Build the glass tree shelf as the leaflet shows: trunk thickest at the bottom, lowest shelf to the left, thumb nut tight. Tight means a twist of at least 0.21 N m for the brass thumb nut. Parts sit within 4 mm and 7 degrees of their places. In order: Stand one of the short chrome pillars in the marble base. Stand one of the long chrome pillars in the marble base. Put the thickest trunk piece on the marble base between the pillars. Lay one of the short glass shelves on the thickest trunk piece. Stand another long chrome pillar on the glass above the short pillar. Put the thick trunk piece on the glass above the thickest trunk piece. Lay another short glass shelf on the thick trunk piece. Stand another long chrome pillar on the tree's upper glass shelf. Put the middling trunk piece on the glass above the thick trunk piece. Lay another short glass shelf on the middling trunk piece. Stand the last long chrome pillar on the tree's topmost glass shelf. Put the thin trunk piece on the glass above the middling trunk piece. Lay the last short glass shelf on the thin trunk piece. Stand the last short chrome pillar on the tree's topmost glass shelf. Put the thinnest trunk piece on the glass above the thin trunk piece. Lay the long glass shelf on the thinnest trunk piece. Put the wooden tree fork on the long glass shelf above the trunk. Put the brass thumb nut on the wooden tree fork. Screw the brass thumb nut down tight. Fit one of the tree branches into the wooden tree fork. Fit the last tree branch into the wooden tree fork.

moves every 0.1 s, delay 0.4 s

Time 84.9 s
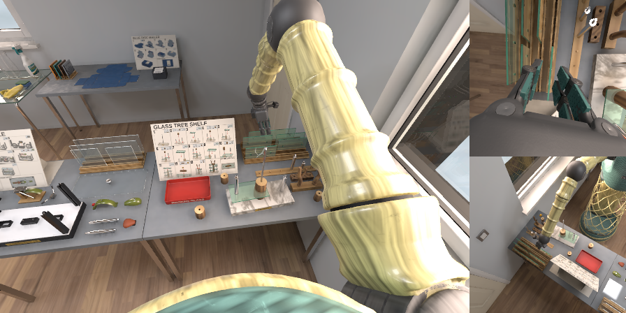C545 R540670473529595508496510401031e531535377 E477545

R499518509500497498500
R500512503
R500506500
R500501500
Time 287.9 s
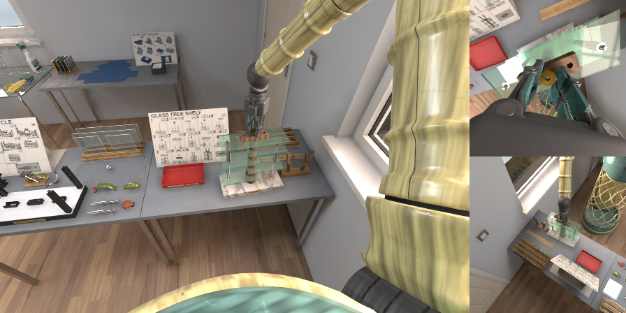C545 R522636427500600500583500445026e569494354 E477545

R500500499500555499500e452493493
R500500500499555499500
R500500500499555499500
R500500500499555499500
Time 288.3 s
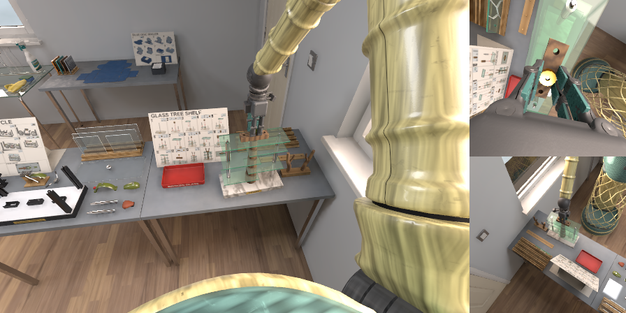C545 R522636427500600500515500401026e553489352 E477545

R500500500499555499500
R500500500499556499500
R500500500500556499500e453508492
R500500499500555499500
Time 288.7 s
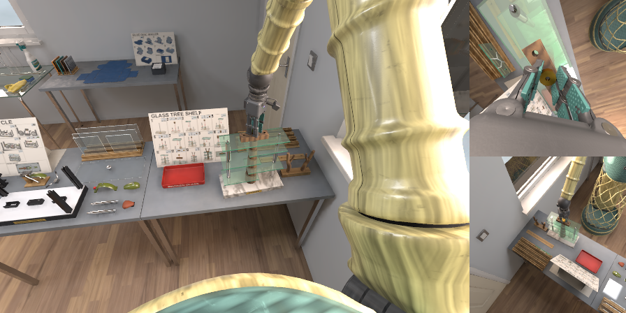C545 R521637427500600501438500422026e535487349 E477545

R500499500500555499500
R500500500500555499500
R500499500499555499500
R500499500499552499500e459518493
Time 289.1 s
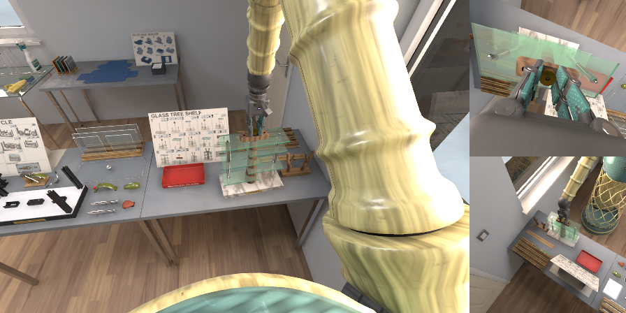C545 R521637427500600500400500493026e517489346 E477545

R500499500500540499500
R500499500500526499500
R500499500500513499500
R500499500500504499500
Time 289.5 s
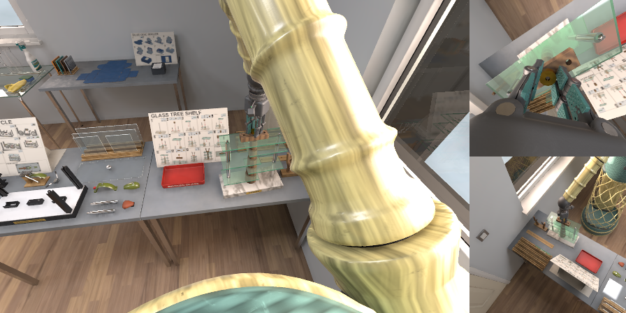C545 R521637427500600500427500568026e500494343 E477545

hold
hold
R500499500500500499514
R500499500500500500512
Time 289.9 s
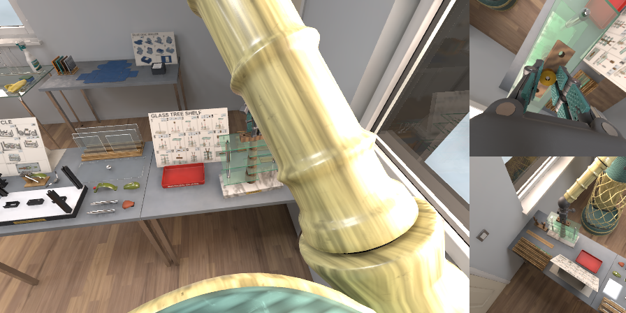C545 R521637427500600500454500589026e491498342 E477545

R499500499
hold
R500500499500491499500
R500499500500474499500e513493502
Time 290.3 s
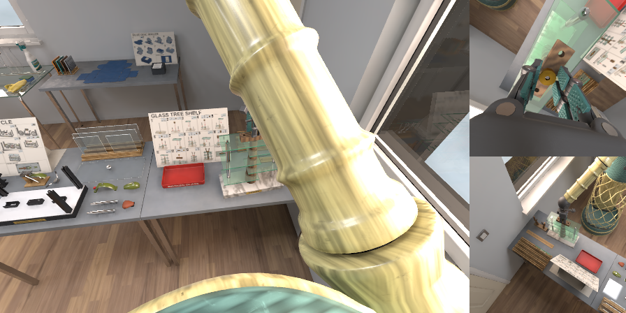C545 R521637427500600500454500589039e491499342 E477545

R500499500500459500500
R501500499500450500500
R501499499500446500500
R500499500499445500500e538487507
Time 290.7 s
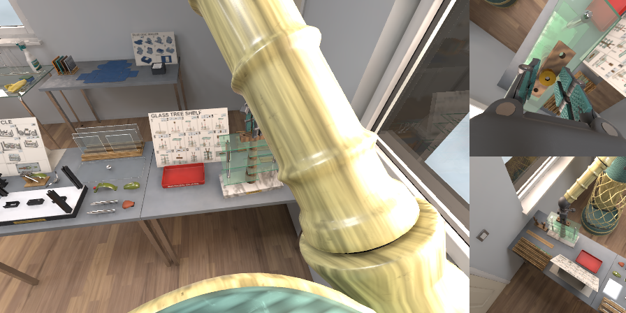C545 R521637427501600500445500584038e492498342 E477545

R499499500499444500500
R499500500500444500500
R500500500500445501500e540493506
R500499499500445501500
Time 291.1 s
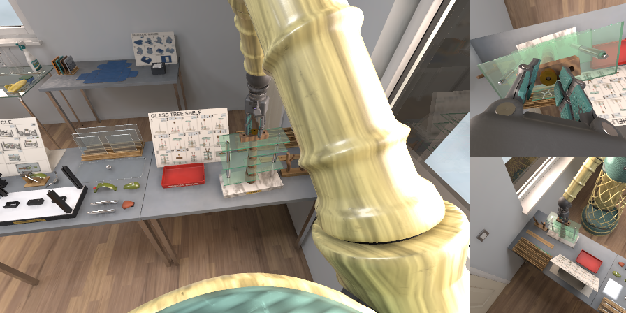C545 R521636427501600500403501524038e505492344 E477545

R499499499500445500500
R499500500500445500500
R500500500500445500500
R500500500500445500500
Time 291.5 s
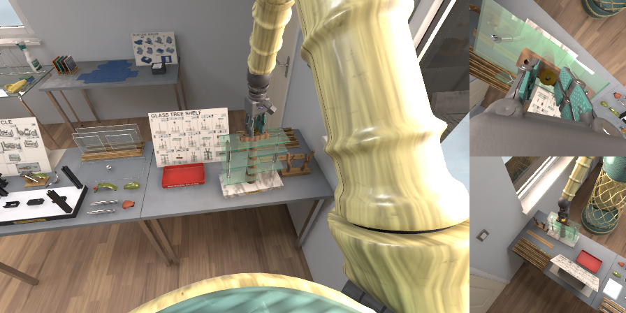C545 R521636427500600500417500444038e522488347 E477545

R500500499500445500500
R500500499500445500500
R500499499500445500500e540509507
R500500500500445500500
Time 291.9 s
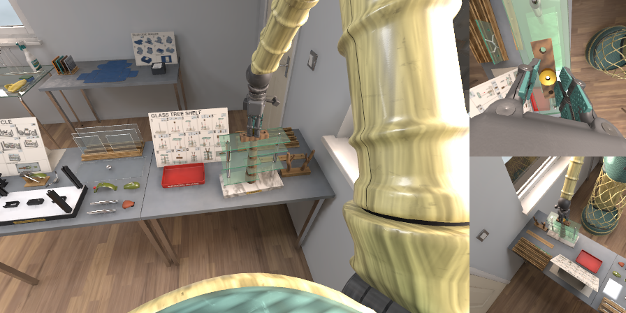C545 R521636427501600500485500401038e540487350 E477545

R500500500499445500500
R499500500499446501500
R499500500500454501500
R500500499500467500500
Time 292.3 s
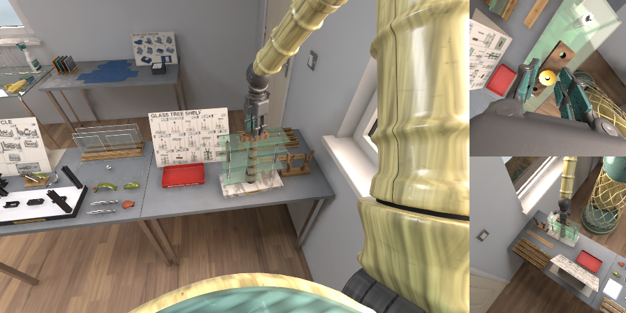C545 R522636427501600500562500422038e558490353 E477545

R499499499500480500461
hold
hold
hold
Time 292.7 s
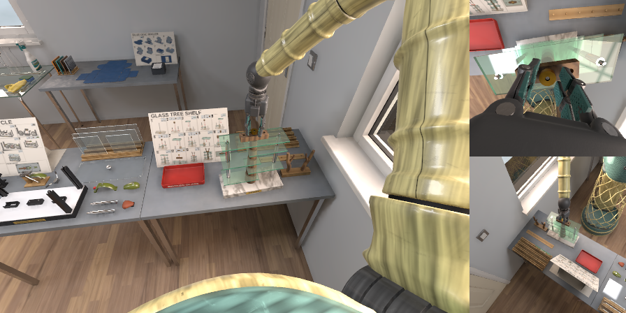C545 R521637427500600500599500483038e574497355 E477545

R500500499500509500500
R500500499500526500500e480489497
R500500499500541500500
R499500499500551500500
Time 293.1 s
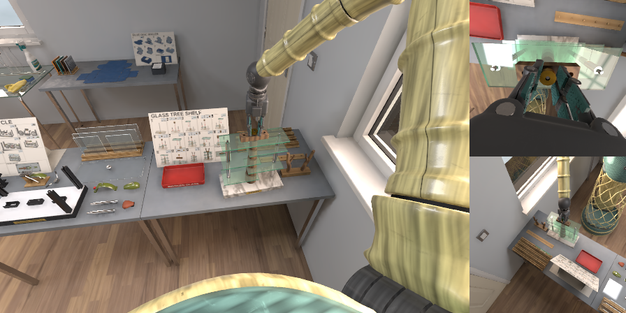C545 R522636427501600500600499495027e578499356 E477545

R500500499500555499500
R500500499500555499500
R500500499500555499500
R500500499500556499500
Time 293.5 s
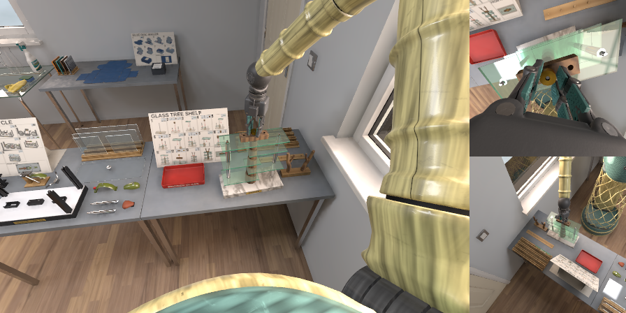C545 R522637427500600500589500454027e571495355 E477545

R500500499500556499500
R500500499499555499500
R500500499499555499500e452498492
R500500499499555499500
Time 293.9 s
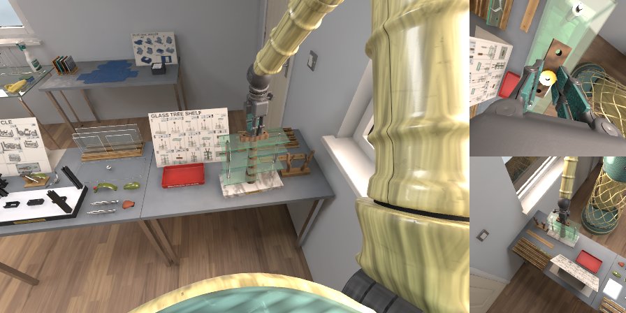C545 R522637427500600500526500403027e555490352 E477545

R499500499499555499500
R500500499499555499500
R500500499499556499500
R500500500499556499500
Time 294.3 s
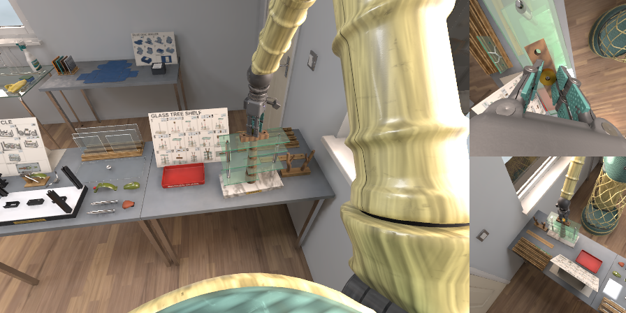C545 R521636427499600501446500416027e537487349 E477545

R500500500499555499500
R500500499500555499500
R500500499500555499500e454515492
R500500499500554499500
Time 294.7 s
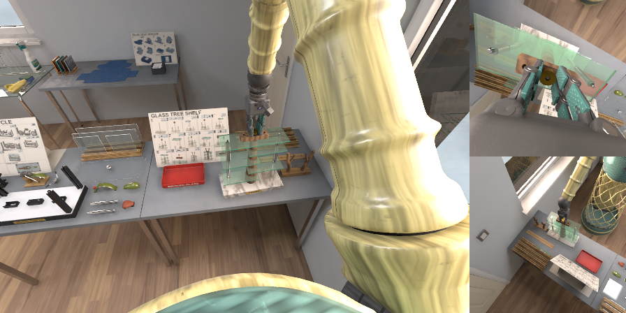C545 R521636427500600500401500483026e519488346 E477545

R499500500500546499500
R500500500500533499500
R500500500500520499500
hold
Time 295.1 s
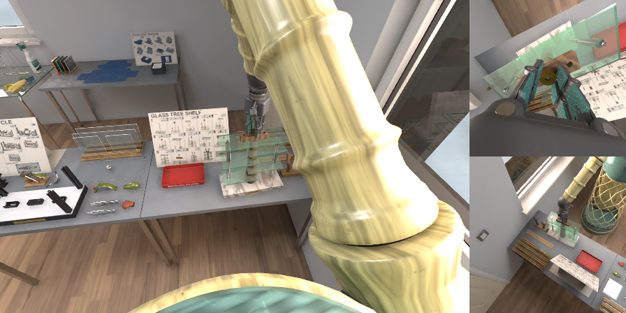C545 R521637427500600500420500561026e502493343 E477545

hold
hold
R500499500499500500514
R500499500499500500512
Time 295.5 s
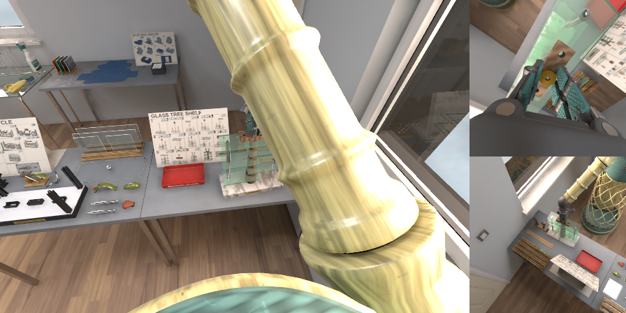C545 R521637427500600500454500589026e492498342 E477545

R500500500500500499500
R499500499
R499499499500491500500
R500499499500474500500e515492502
R501500500500459500500
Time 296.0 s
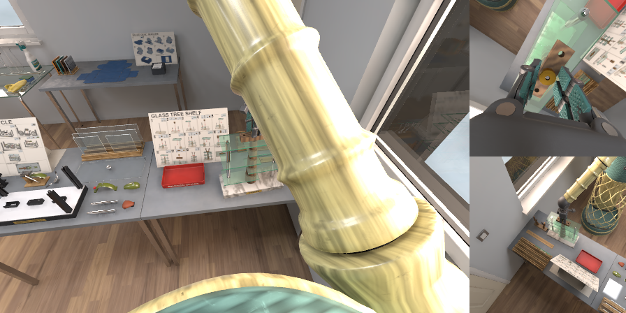C545 R521637427500600500454500589040e491498342 E477545

R500500500500450500500
R500499500500446500500
R500499499500445500500
R500500499500444500500e539489507
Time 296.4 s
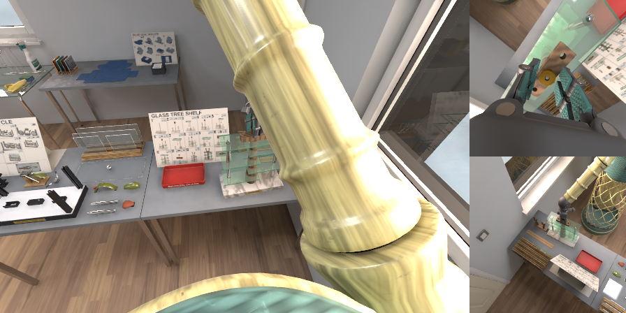C545 R521636427501600500439500579039e494497342 E477545

R500499500500444500500
R499500500499445500500
R499499500499445500500
R500500499500445500500
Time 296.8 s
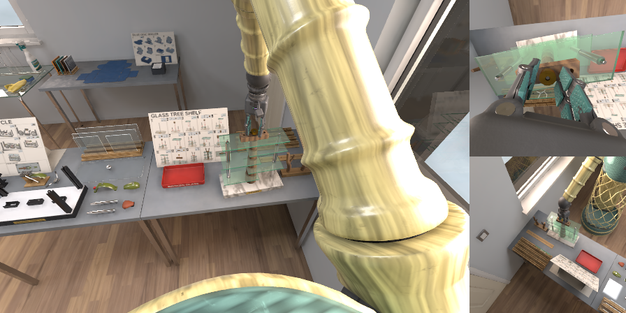C545 R521637427501600500401501514039e510490345 E477545

R500500499500445501500
R500500500500445501500e540501507
R500499500500445500500
R499499500500445500500
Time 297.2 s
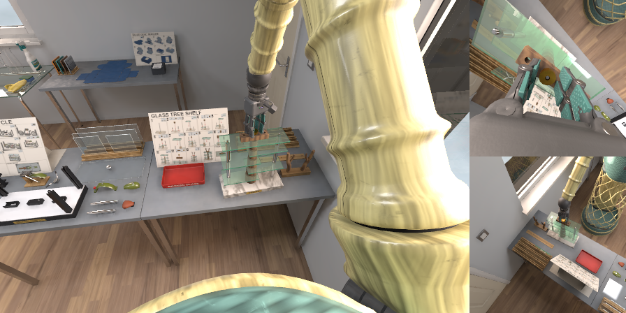C545 R521636427501600500423500436039e527488348 E477545

R499500499500445500500
R501500499500445500500
R501500500500445500500
R500500500500445500500
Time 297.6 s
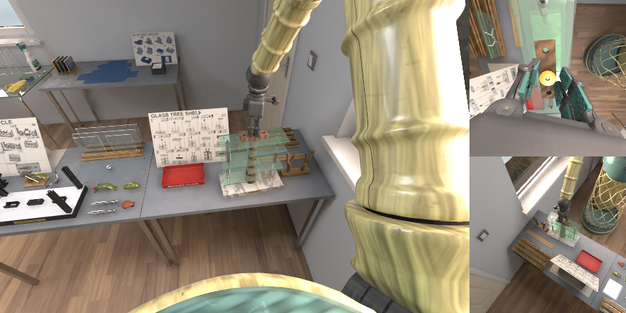C545 R521637427501600500495500400039e544488350 E477545

R499500500500446501500
R499500499499454500500
R500500499500467500500
R499500500500481500461
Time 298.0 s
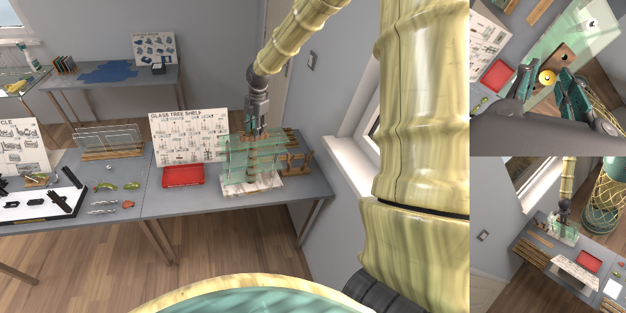C545 R522636427501600500570499429039e562492353 E477545

R499499499500492500500
hold
hold
hold
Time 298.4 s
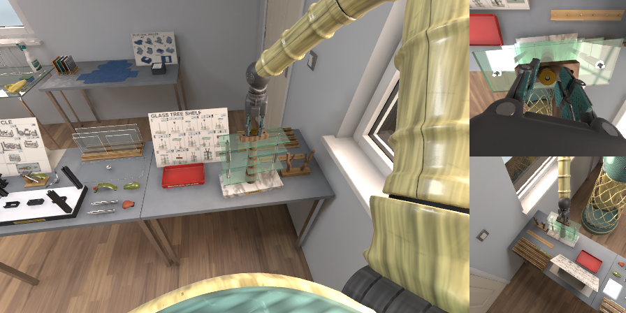C545 R521637427501600500599499488039e576498356 E477545

hold
R500499499500509500500
R500499499500525500500
R499499499500539500500
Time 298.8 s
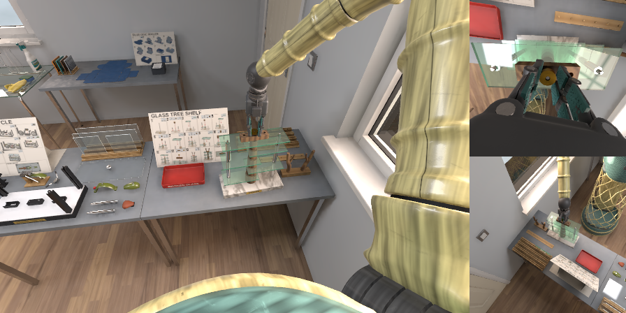C545 R522637427501600500600499496027e577499356 E477545

R499499499500548500500e465484494
R499499499500552500500
R500499499500553500500
R500499499500553499500
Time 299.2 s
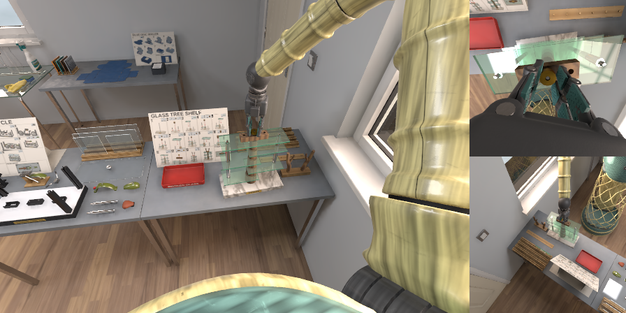C545 R521637427501600500596499472027e574497355 E477545

R500499499500553499500
R499499499500553499500
R499499499500553499500
R499499499500553499500e453496492
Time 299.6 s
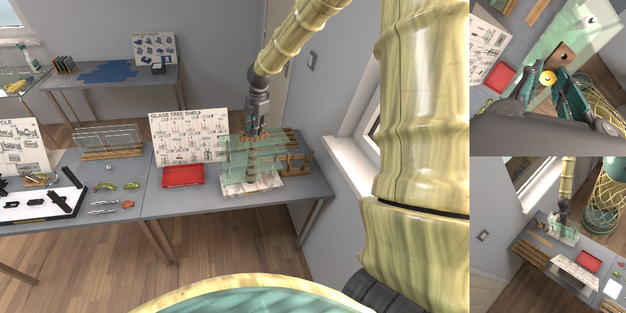C545 R522637427500600500550500413027e560491353 E477545

R499499499499553499500
R499499499499552499500
R500499499499551499500
R500499500500544499500
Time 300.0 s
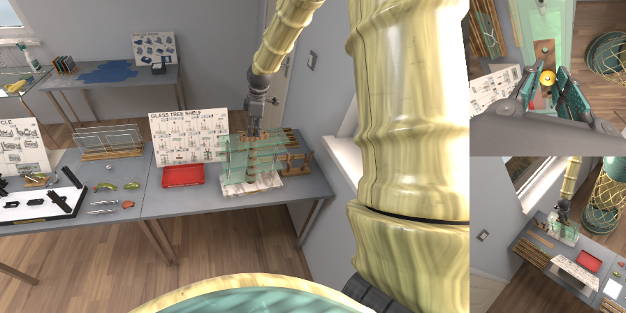C545 R521637427499600500473500404027e544488350 E477545

R500499500500532499500
R499499500500518499500
R500499500500508499500
hold
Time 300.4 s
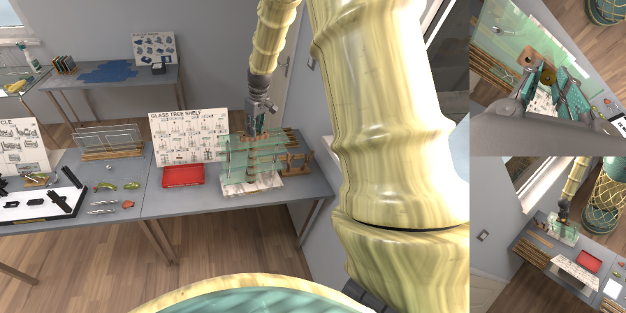C545 R521637427500600500414500449027e527487347 E477545

hold
hold
hold
R500499500500513500500
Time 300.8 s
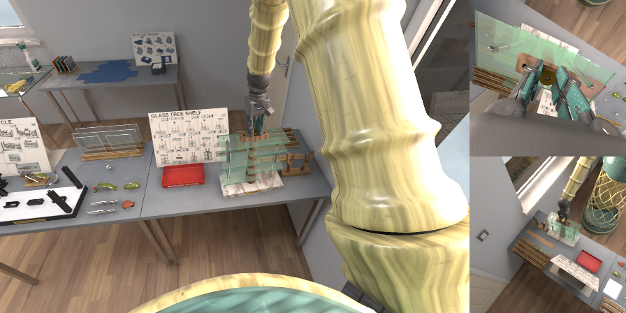C545 R521637427500600500405500470027e520488347 E477545

R500499500500525500500
R499499500500525499500
R499499500500519499500
R500499500500511499500
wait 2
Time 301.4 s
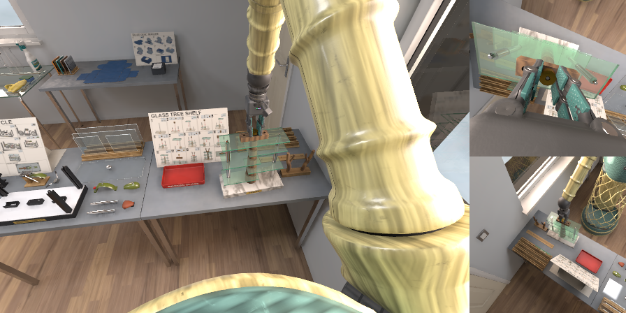C545 R521637427500600500401500487027e516489346 E477545

R500499499500513500500e487503497
R500499499500525500500
R499499499500526500500
R499499499500519499500
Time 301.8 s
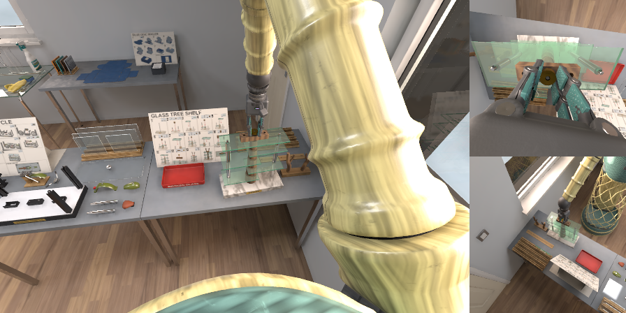C545 R521637427501600500400501504026e512490345 E477545

R500499499500511499500
hold
hold
R500499499500501500500
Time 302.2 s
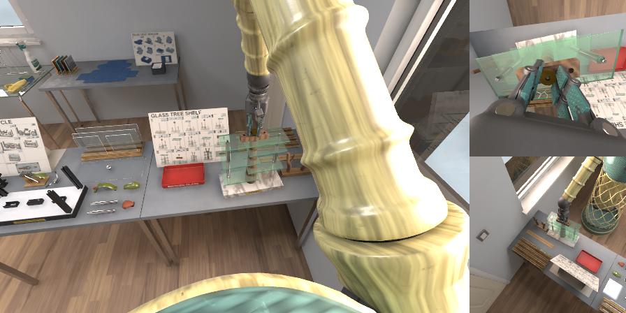C545 R521637427500600500404500529026e507492344 E477545

hold
R500499499500507500500
R500499499500518500500
R500499499500523500500
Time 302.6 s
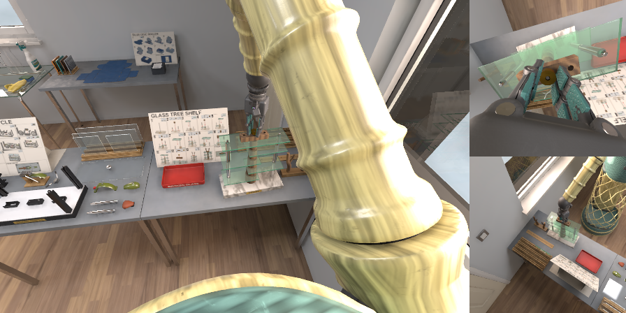C545 R521637427501600500407501538026e504492344 E477545

R499499499500521500500
R500499499500514500500
hold
hold
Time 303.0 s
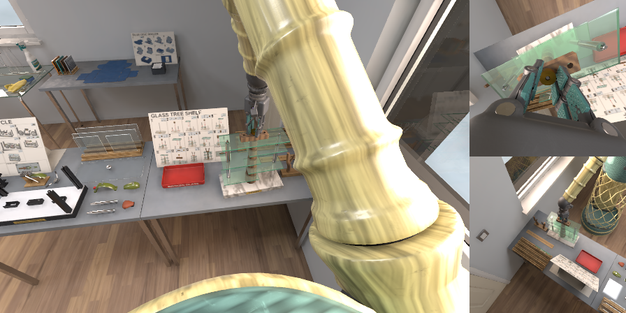C545 R521637427500600500414500552026e502493343 E477545

R500499499500502500514
R500499499500502500513
hold
hold
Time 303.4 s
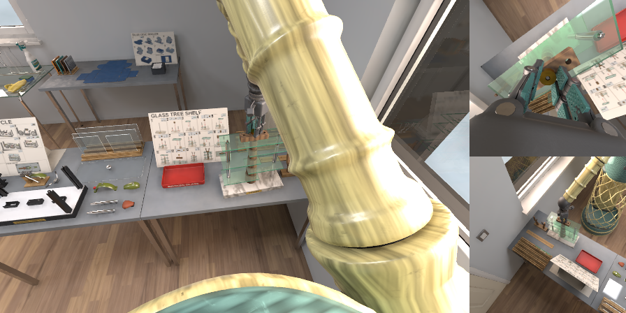C545 R521637427500600500423500564026e499495343 E477545

R500498500
R500486500
R501473500500498500500e497488487
R508473501501489501500
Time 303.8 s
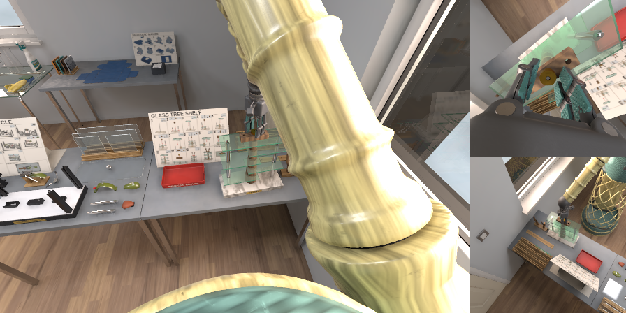C545 R521637427500600500424500565040e499495343 E477545

R516483503502480502500
R524497506502474503500
R528507507501470503500
R528512507501469503500
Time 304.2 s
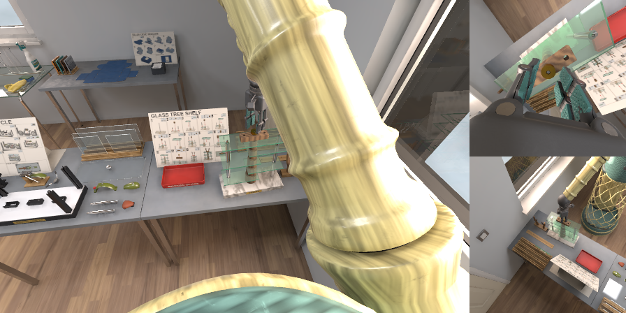C545 R522629427500600500422500562040e498492340 E477545

R528511508502469504500
R530508510503469504500
R535507513504470504500
R539507517504470504500
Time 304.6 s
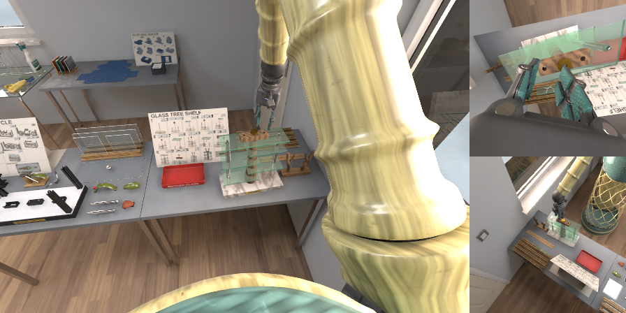C545 R532629429496600501404495527040e515486343 E477545

R541507519504469503500e562514512
R541507521505469503500e560517511
R540508521505470503500e560521510
R536513517504470503500e556524509
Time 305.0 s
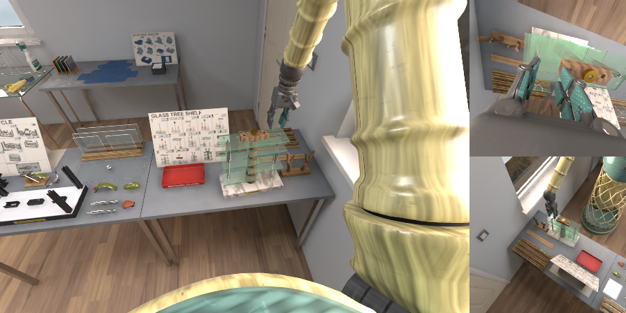C545 R546633434489599502402490481040e542487350 E477545

R530519512504470503500e549527509
R521525507505470503500e541528509
R513530502505470502500e535529509
R506536496504469501500
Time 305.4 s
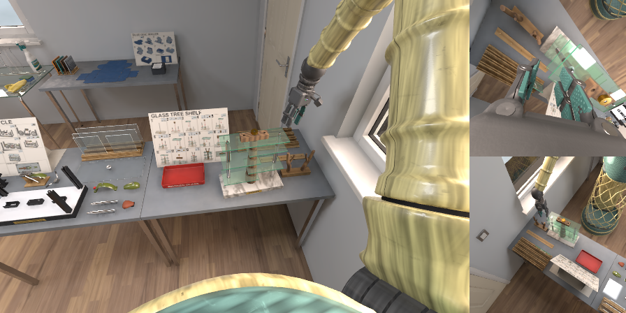C545 R564636443484599501422488439040e569494354 E477545

R502540494504469501500
R500541492504471501500
R499540492504473501500
R499536493503477501500
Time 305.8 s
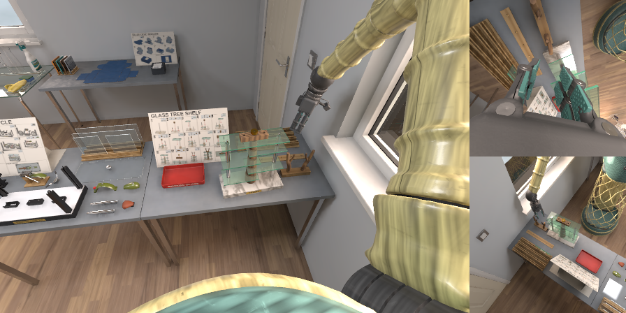C545 R573648445480598498457490410040e587507358 E477545

R499533495503483501500
R499526497502490500500
R499520498501495500500
R499512499
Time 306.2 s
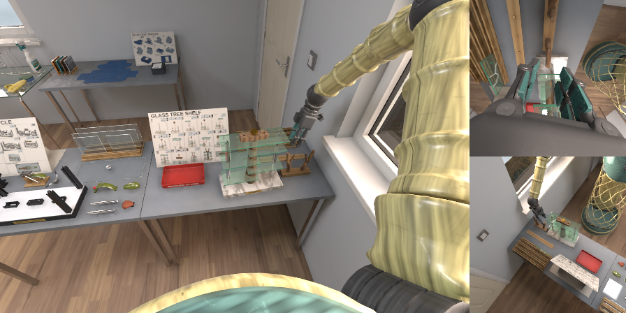C545 R573666442480598494499494400040e596520363 E477545

R500506498
hold
hold
R499499500
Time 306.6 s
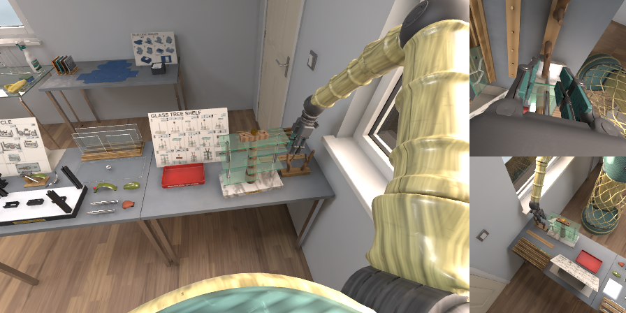C545 R573677441481598493513496401040e598529366 E477545

hold
hold
hold
hold
hold
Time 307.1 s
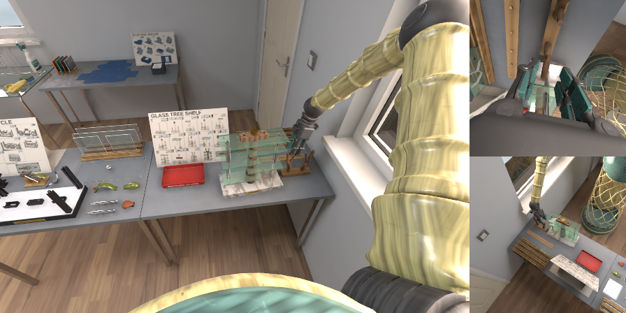C545 R573678441480598493513496401040e599530367 E477545

hold
hold
R499498499
hold
R499499500
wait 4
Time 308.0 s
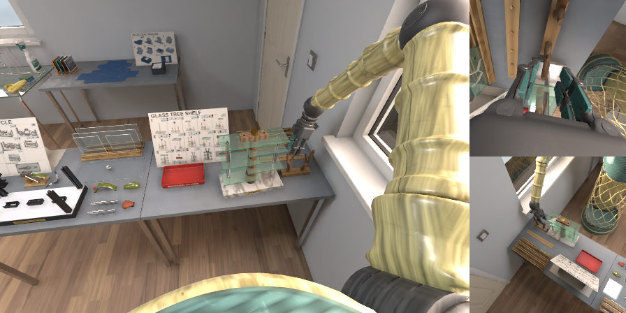C545 R573678441480598493513496401040e599530366 E477545

hold
R499511499
R499524499
R500531500
R500530500
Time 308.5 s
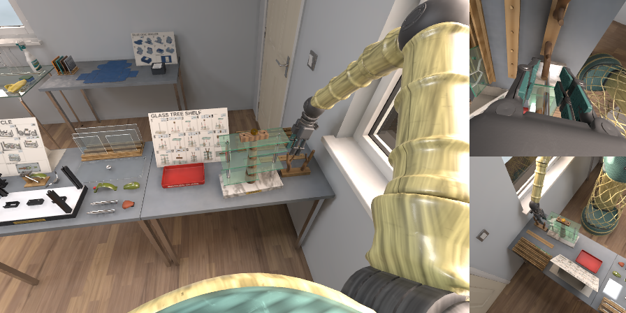C545 R573678441480598493513496401040e599530367 E477545

R500523499
R500513499
R499505499
hold
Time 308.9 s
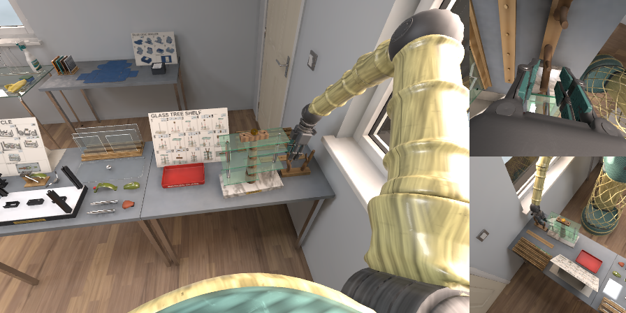C545 R573688441480598493513495401040e598537369 E477545

R499499499
R499499499500500500460
hold
hold
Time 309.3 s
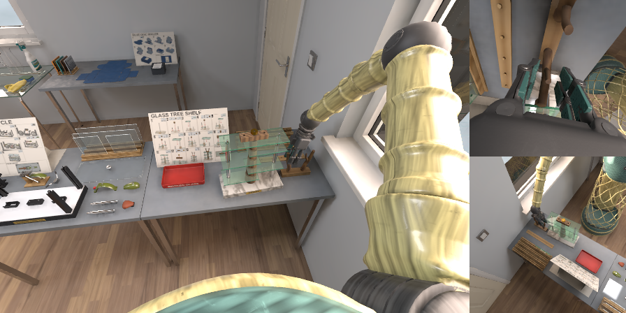C545 R573693441480598493513496401040e598542371 E477545

hold
hold
hold
R500485500
